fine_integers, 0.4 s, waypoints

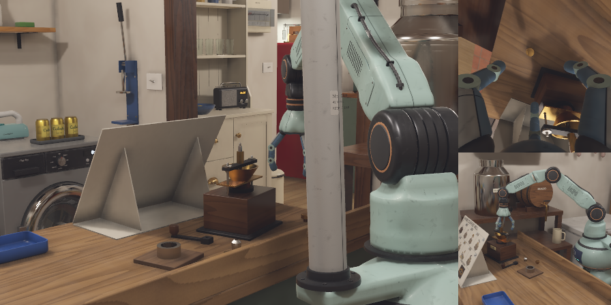R 587 -171 149, 1 -1 -100, -31 95 -1, 105, tips 0 -61 146, 53 31 146, -52 30 147. Base. Camera -760 713 457, 88 -45 -17, -45 -89 -1
58685,-17101,14880,-4920,30951,-164,10538,0,-6066,14646,5251,3067,14643,-5240,3043,14659,0,0,0

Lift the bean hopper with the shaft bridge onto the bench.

59425,-12482,24177,-2745,31253,-141,10592,0,-6064,14717,5218,3040,14659,-5276,3074,14653,-21,-3,0
